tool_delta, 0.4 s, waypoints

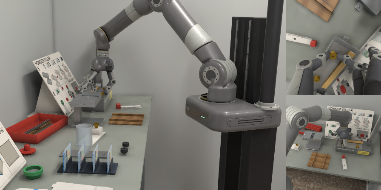R -202 395 1832, -4 100 -2, -90 -5 -43, 19, tips 0 -23 175, 30 111 168, 0 19 177, -30 109 169. Base. Camera 493, 0 22 98, 100 -2 0

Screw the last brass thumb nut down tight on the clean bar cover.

R501501499500496578485t500504499i500494504m500494498r500498501 B500500500
